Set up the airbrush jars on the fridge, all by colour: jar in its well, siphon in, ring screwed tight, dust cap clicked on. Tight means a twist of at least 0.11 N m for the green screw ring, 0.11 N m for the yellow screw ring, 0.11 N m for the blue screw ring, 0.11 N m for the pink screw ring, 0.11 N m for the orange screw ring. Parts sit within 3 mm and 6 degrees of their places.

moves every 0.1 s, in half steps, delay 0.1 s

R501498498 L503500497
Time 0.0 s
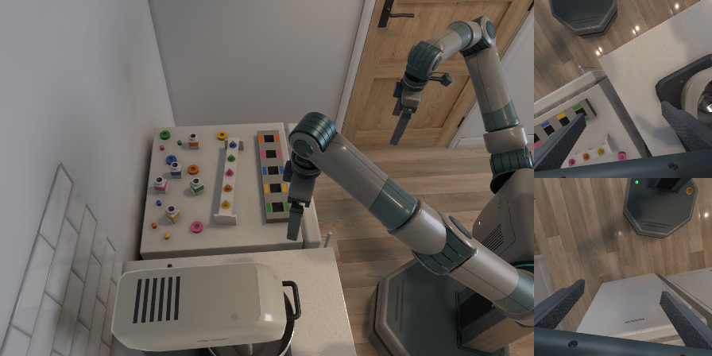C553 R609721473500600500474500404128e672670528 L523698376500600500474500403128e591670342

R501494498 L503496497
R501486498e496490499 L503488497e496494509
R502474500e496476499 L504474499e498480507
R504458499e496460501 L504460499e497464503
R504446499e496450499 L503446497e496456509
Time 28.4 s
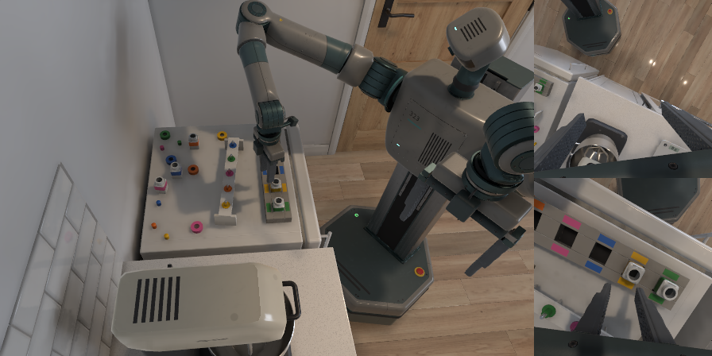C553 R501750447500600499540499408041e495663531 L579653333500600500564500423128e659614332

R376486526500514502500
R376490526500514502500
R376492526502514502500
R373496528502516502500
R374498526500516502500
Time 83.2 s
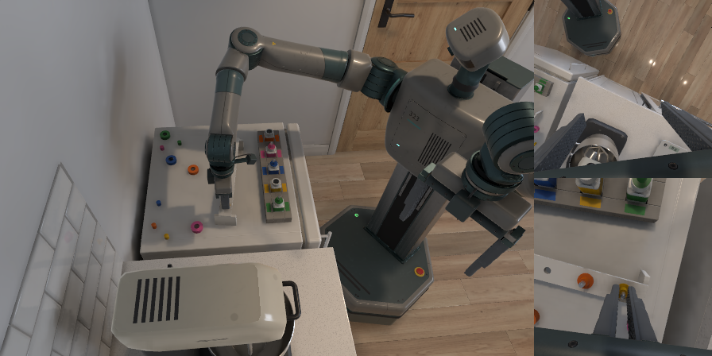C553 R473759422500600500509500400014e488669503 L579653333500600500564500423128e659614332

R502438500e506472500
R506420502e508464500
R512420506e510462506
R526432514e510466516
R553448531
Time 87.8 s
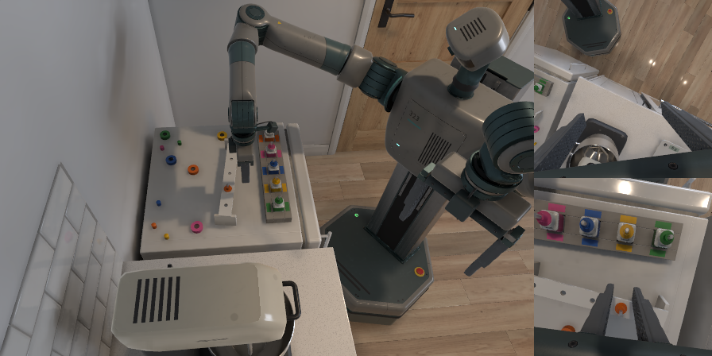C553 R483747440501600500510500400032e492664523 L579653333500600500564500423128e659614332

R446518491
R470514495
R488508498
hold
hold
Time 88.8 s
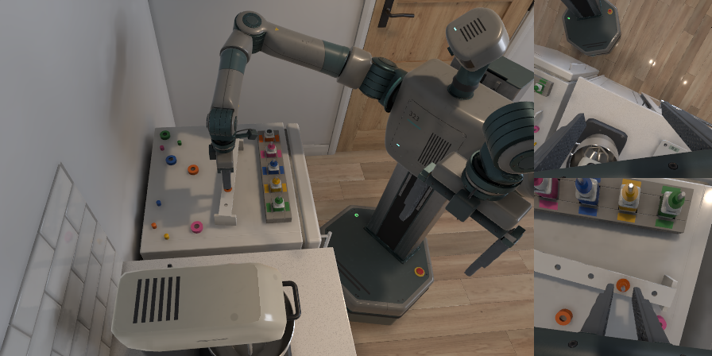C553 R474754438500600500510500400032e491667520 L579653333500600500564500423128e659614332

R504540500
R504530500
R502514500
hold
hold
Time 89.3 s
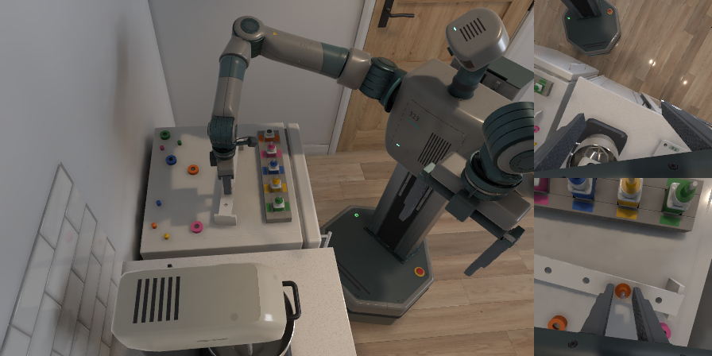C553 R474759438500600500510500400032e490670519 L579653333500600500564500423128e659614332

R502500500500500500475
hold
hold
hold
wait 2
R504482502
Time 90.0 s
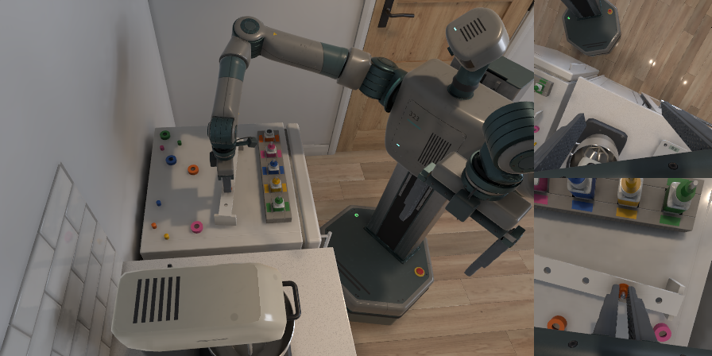C553 R474759438500600500510500400014e490670519 L579653333500600500564500423128e659614332

R504464502e504480500
R502434500
R504414504
R510412516
R521424536
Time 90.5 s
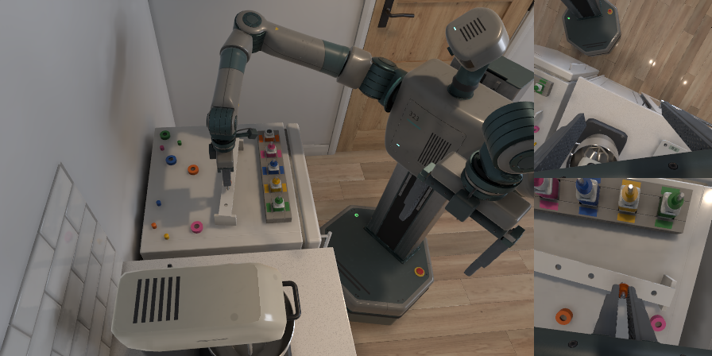C553 R474747439500600500510500400014e492665521 L579653333500600500564500423128e659614332

R537442567
R552456595e528498595
R562468615e536510613
R568476623e542522619
R570484623e548534621
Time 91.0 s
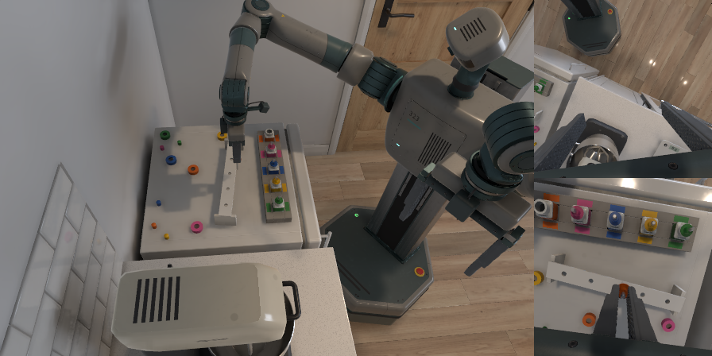C553 R484738458499600499509499400014e499665542 L579653333500600500564500423128e659614332

R568490623
R568494623
R568498625
R570504625
R568510623
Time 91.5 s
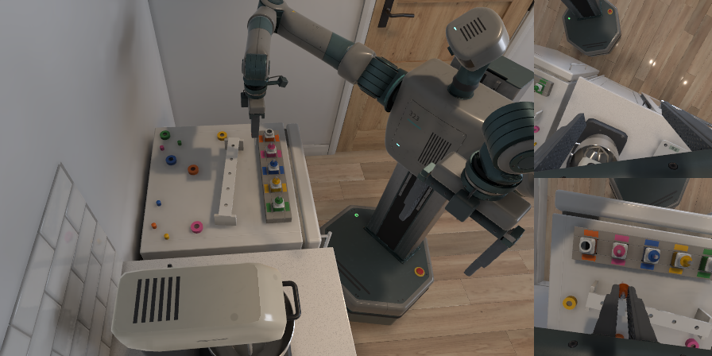C553 R498736484499600499509499400014e512679568 L579653333500600500564500423128e659614332

R564516613
R554522597
R539526569
R525524542
R514516520
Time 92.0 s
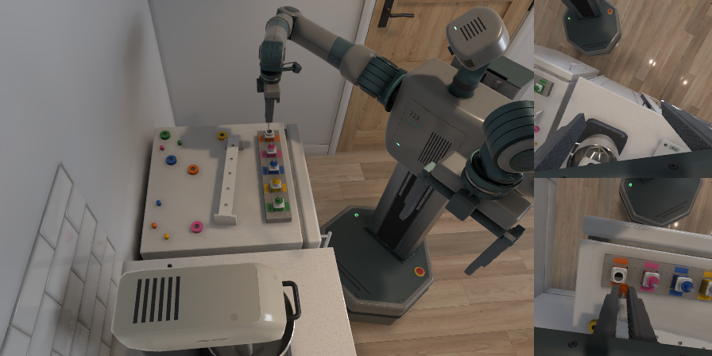C553 R508741502500600499510499400014e526695583 L579653334500600500564500423128e659614332

hold
hold
hold
hold
R502512500e500508498
R502530500
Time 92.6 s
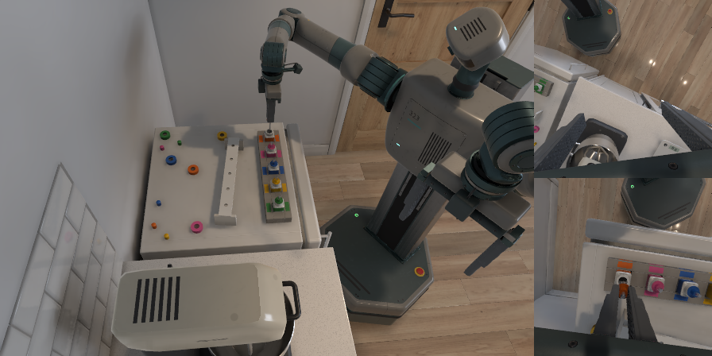C553 R509743503500600500509500400014e528697583 L579653333500600500564500423128e659614332

R502554500
R502568502
R502562502
R502546500
R502528500
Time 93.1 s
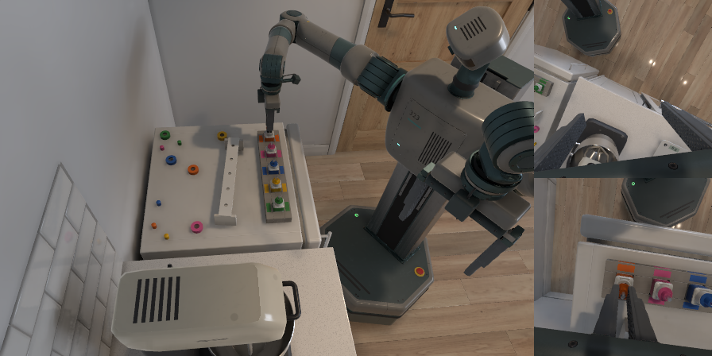C553 R509756504500600500509500400014e530700585 L579653333500600500564500423128e659614332

R502516498
hold
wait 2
R502498500
hold
hold
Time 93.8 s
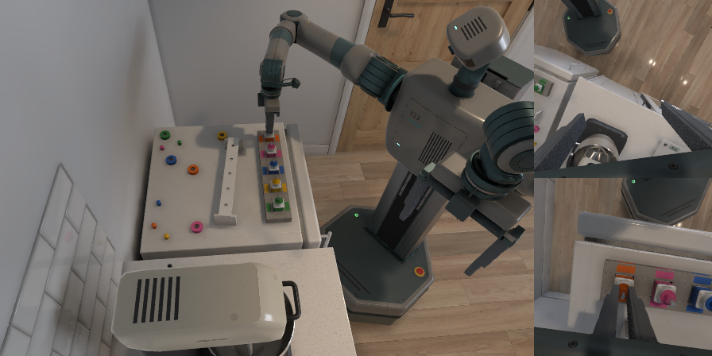C553 R509757503500600500510500400014e530700585 L579653333500600500564500423128e659614332

hold
R502498500500500500514
hold
hold
hold
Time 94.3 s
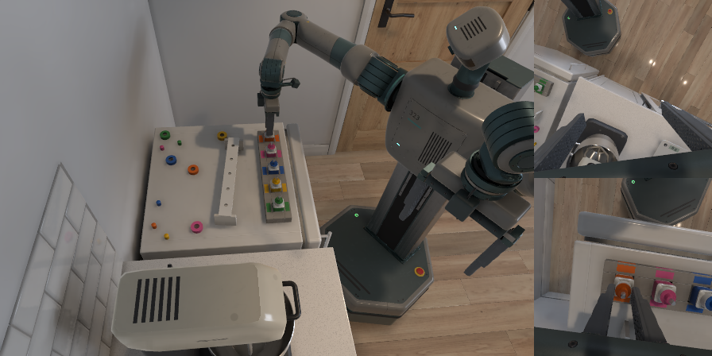C553 R508757504500600500510500400028e530700585 L578653333500600500564500423128e659614332

R504492500
R504480500
R502464500e494486498
R494448500
R476444502500502502500
R440454503
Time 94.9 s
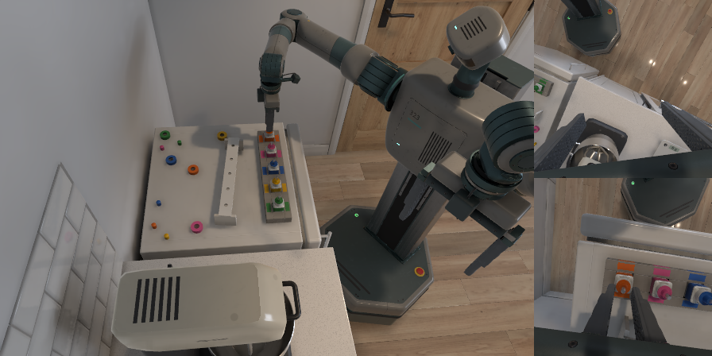C553 R507750504500600500509500400028e529697584 L579653333500600500564500423128e659613332

R408472504500504500500
R382488508500506500500
R370500510500506500528
R366506510500508502500
R366510510500508502500
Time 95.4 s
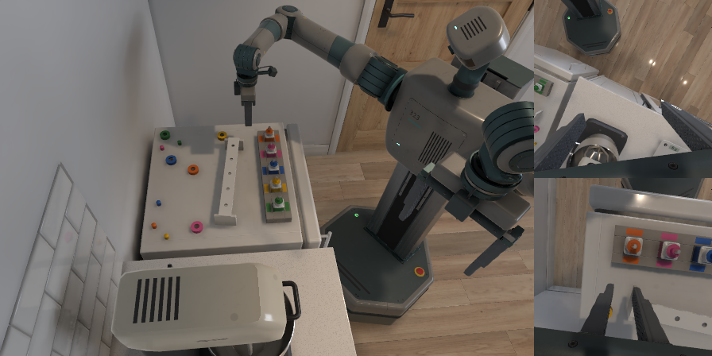C553 R483747505501600499505499400056e523692580 L578653333500600500564500423128e659613332

R366514510502508502500
R366518510502508504500
R366520510502508504500
R366524510500510504500
R366524510500510504500e445462429
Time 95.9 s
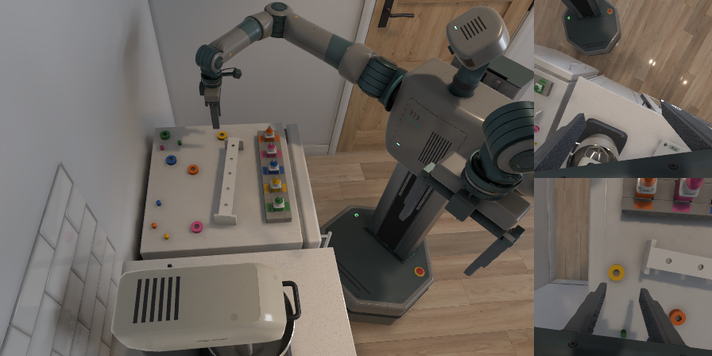C553 R454751507501600500499500400056e513684569 L578653333500600500564500423128e659613332

R366528510500510504500
R366528510500508504500
R366532510500508504500
R368536508502508504500
R376542508502508504500
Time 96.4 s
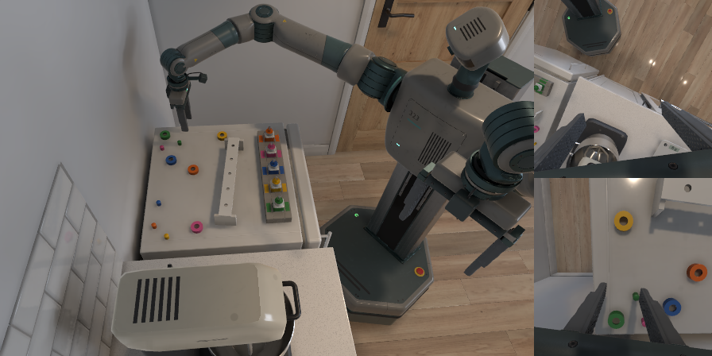C553 R423759510502600499492499400056e500679550 L578653333500600500564500423128e659614332

R390544508502508504500
R412544506
R442538505500504504500
R468528503
R488516502
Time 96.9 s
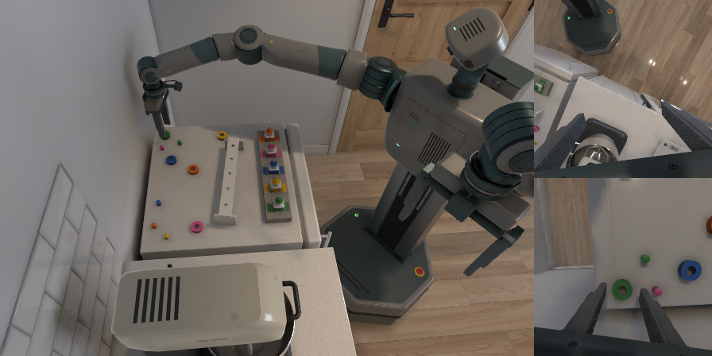C553 R408768511501600499489499401056e491685529 L578653333500600500564500423128e659614332

hold
R502500500502502502500
hold
hold
R504510500
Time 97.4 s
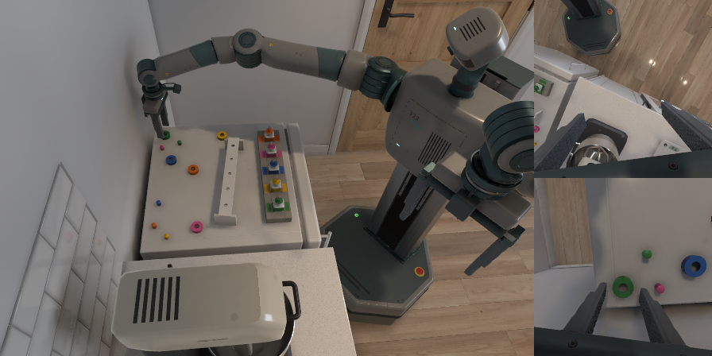C553 R407768511500600500488500401056e490686528 L579653333500600500564500423128e659614332

R506524500
R506532500
R504530500
R504520500
hold
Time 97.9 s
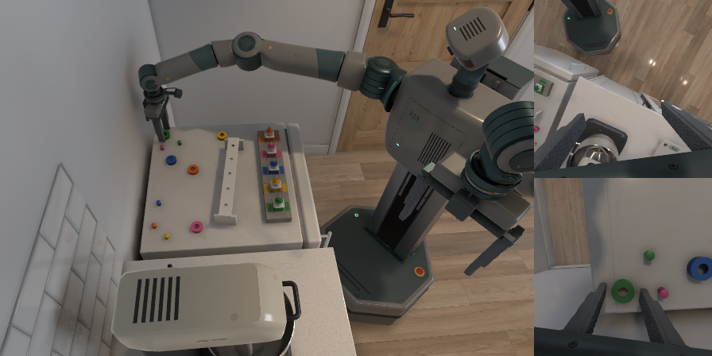C553 R408775511500600500488500401056e490689527 L578653333500600500564500423128e659614332

hold
R504496500500500500472
hold
hold
R504496498
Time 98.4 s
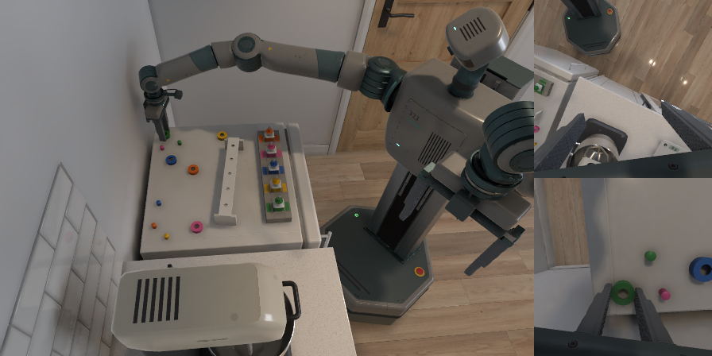C553 R408775511500600500488500401038e490689527 L579653333500600500564500423128e659614332

hold
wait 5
R506496500
hold
hold
hold
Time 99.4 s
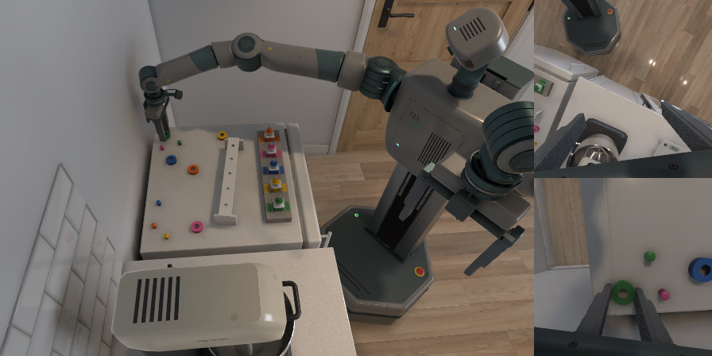C553 R408775511500600500488500401038e490689528 L579653333500600500564500423128e659614332

R506482498
R512468494500498502500
R532454477500494502500
R557450459500488500500
R581448441500478498500e523456556
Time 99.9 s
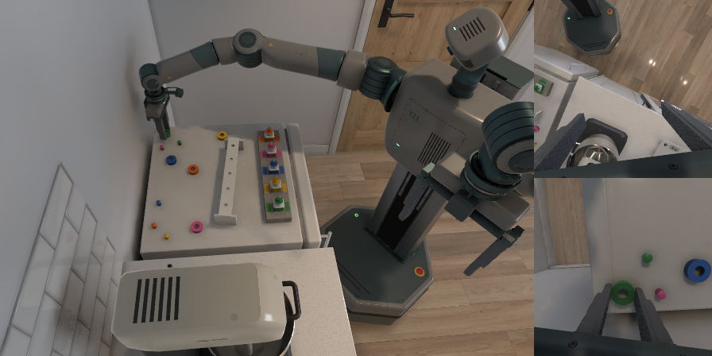C553 R411770509499600500490500401038e492684534 L578653333500600500564500423128e659614332

R597450430500468498500e523462554
R605454422498456498500e523466548
R607460418498448498500
R609464418498444498500
R609466418500442498500
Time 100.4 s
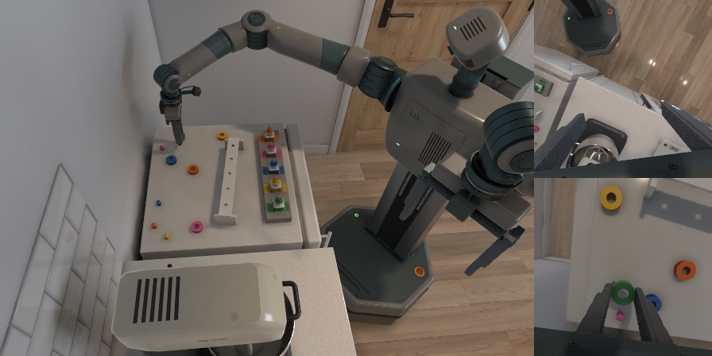C553 R432760491499600500522500402038e498677546 L579653333500600500564500423128e659614332

R609468418500442498500
R609468418500440498500
R609470418500440498500e496484488
R609472418500440498500e494478482
R611474416500440498500e490476472
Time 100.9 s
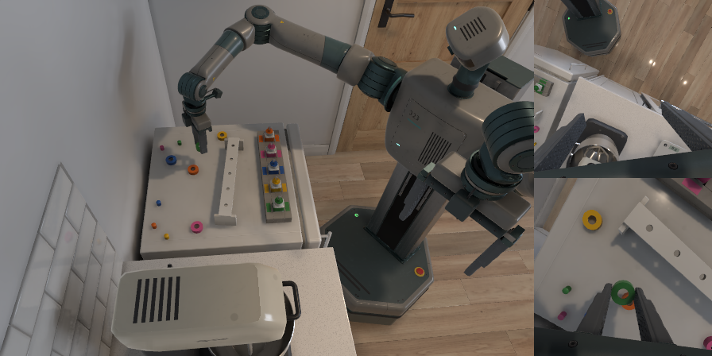C553 R452754476499600500557501418038e499675547 L579653333500600500564500423128e659613332

R611474416500442498500e487478464
R611476416500440498500e485478458
R611476416500440498500e483476450
R609478416500440498500e481474440
R609480416500442498500e479476432
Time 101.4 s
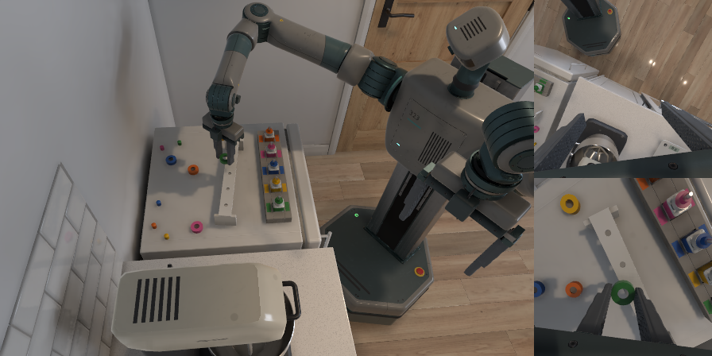C553 R478749456499600500589501454038e496670538 L579653333500600500564500423128e659614332

R609482416500442498500e479472424
R611484416500442498500e479474416
R611486418500444498500e482474410
R611490418500448498500e484474402
R605496420498456498500e488476398
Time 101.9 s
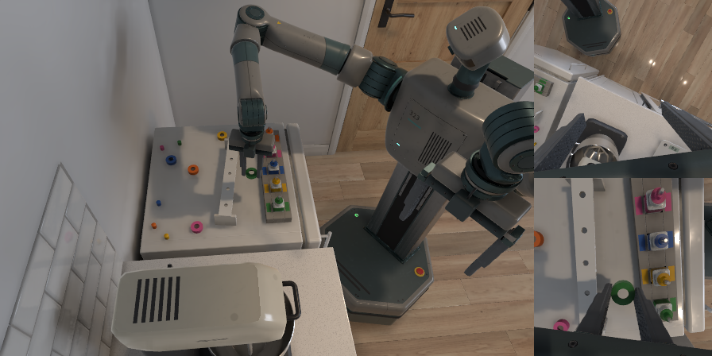C553 R498746440500600500600501490038e492663521 L579653333500600500564500423128e659613332

R599502426498464498500
R579516441498476498500
R557530459500486498500
R530536479
R514534490
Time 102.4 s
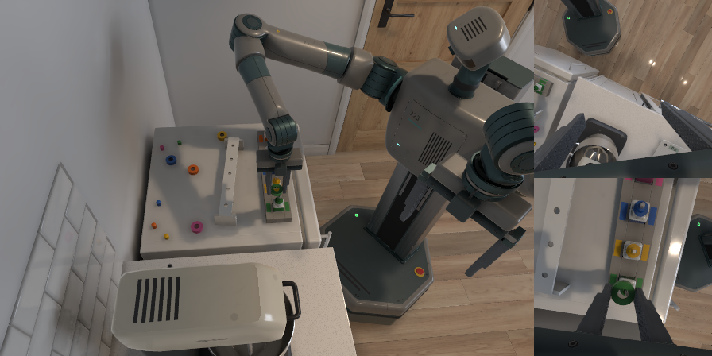C553 R515749426500600501599500512038e490662504 L579653333500600500564500423128e659613332

R506522500498500500500
R502510502
hold
hold
hold
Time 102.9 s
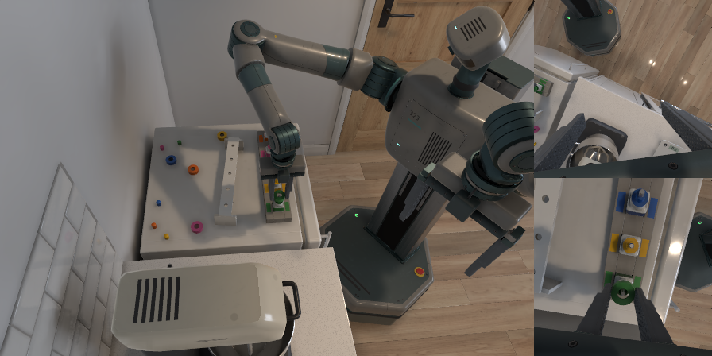C553 R516753425501600500599499512038e489664504 L579653333500600500564500423128e659613332

hold
hold
R500500502
hold
R500500502
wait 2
R502500500500498500500
R504502500500492500500
R504506500500490500500
R504510500500492500500
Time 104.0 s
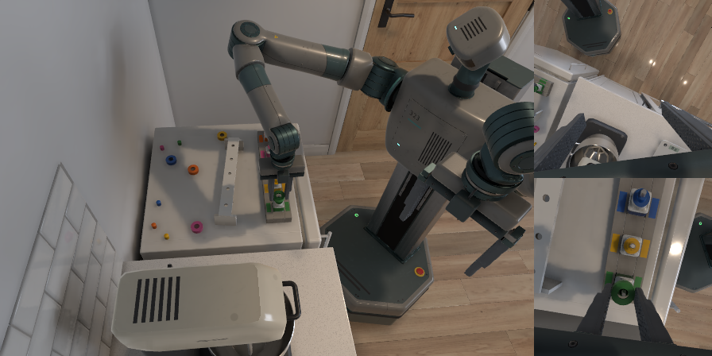C553 R516754426501600500599499514038e489665504 L579653333500600500564500423128e659613332

R502512500
R502512500
R500510500e500500494
R500508502
R500506502
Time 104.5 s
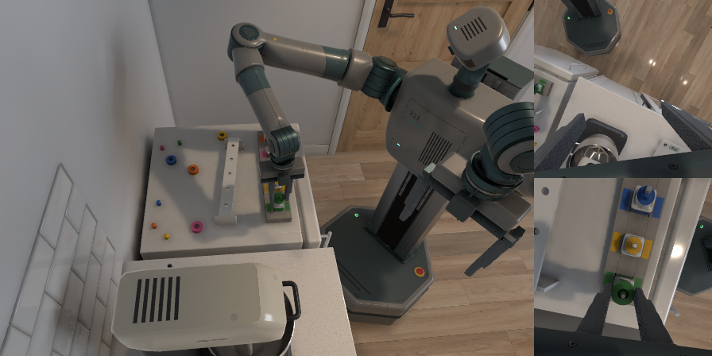C553 R516757425501600500599499517038e489666503 L579653333500600500564500423128e659613332

R502506502
R502506500
R502504500
hold
hold
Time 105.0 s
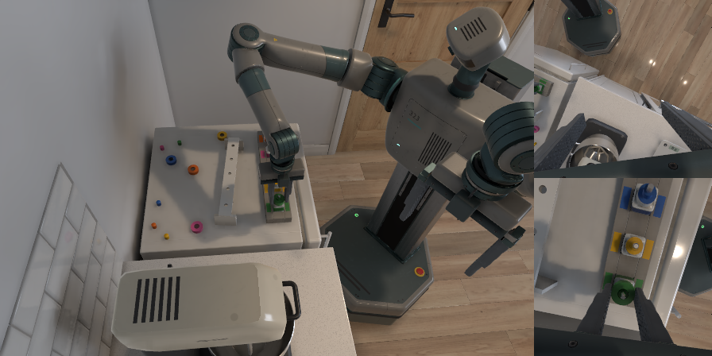C553 R516758425501600500599499517038e489666502 L579653333500600500564500423128e659613332

R502500502500544500504
R502500502500590500500
R502500502500626500500e502494494
R502500502500636500500
R502500502500638500500
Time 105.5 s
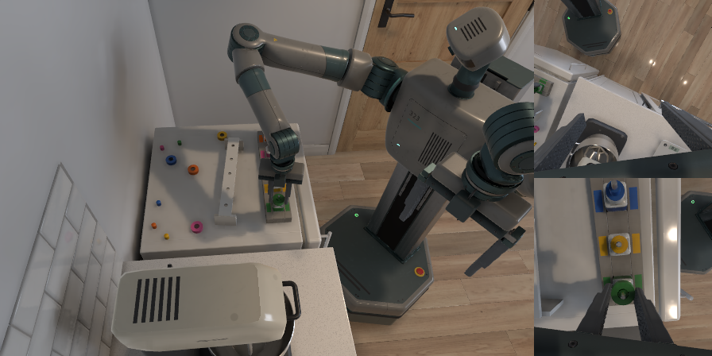C553 R516758425500600500594500467038e489665502 L579653333500600500564500423128e659613332

R502500502500640500500e502492494
R502500502500640500500
R502500502500640500500e502488494
R502500502500640500500
R502500502500640500500e502490494
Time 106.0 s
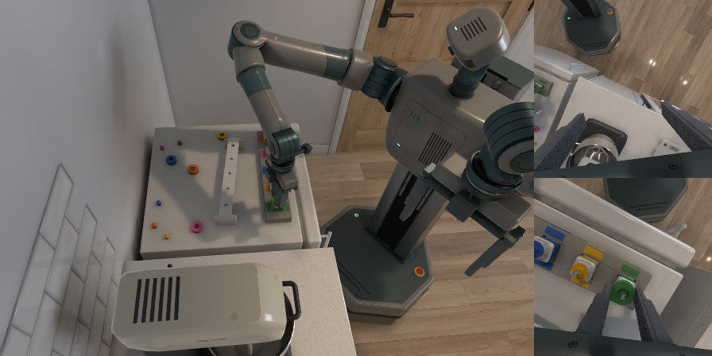C553 R516758426500600500510500401038e490663502 L579653333500600500564500423128e659613332

R502500502500640500500
R502500502500638500500e502490494
R502500502500638500500
R500500500500640500500e502490492
R500500500500640500500
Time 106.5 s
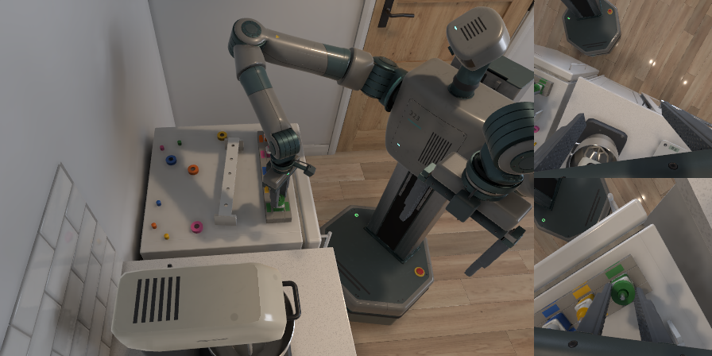C553 R516758426500600500427500432038e490661501 L579653333500600500564500423128e659613332

R500500500500640500500e504488490
R502500500500640500500
R500500500500640502500
R500500500500640502500e502490492
R500500502500638502500
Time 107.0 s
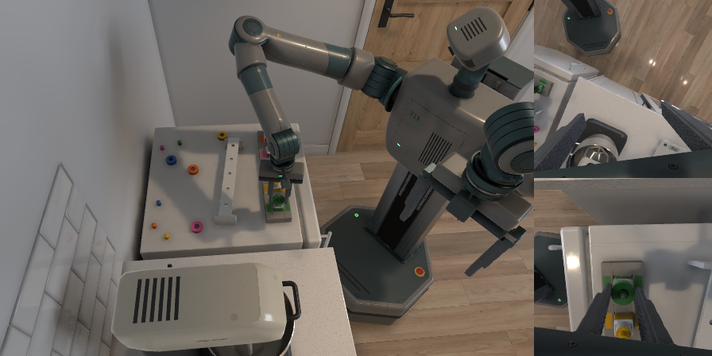C553 R516758426500600501404500528038e491659500 L579653333500600500564500423128e659613332

R500500502500640502500e504486492
R500500500500640502500
R500500500500640500500e504486494
R500500500500640500500
R500500502500640500500
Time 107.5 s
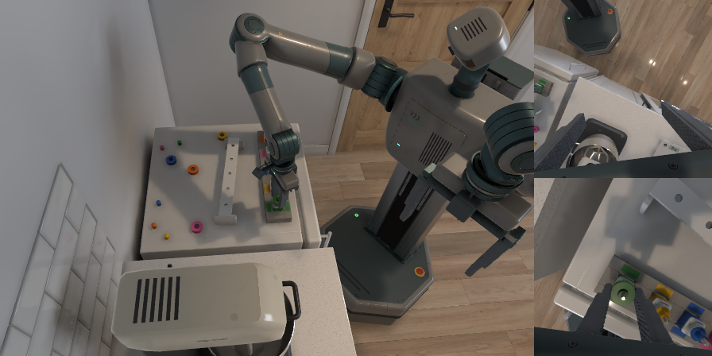C553 R516758426501600500484500599038e492656499 L579653333500600500564500423128e659613332

R500500502500640502500e506486490
R500500502500638502500
R502500502500632502500
R502500502500594500500e504490490
hold
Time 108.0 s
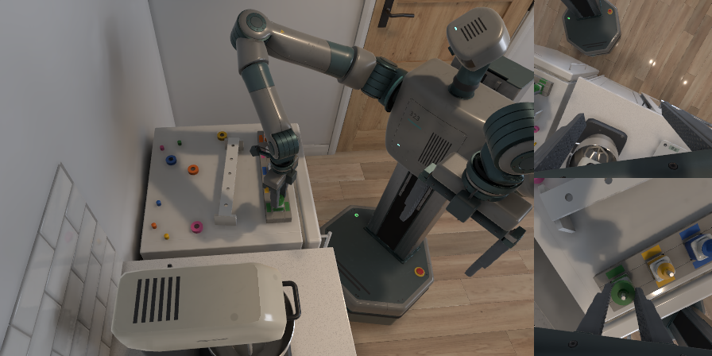C553 R516759426500600500567500574038e493653498 L579653333500600500564500423128e659614332

hold
R502500502500504500500
hold
hold
hold
R502500502500454500510
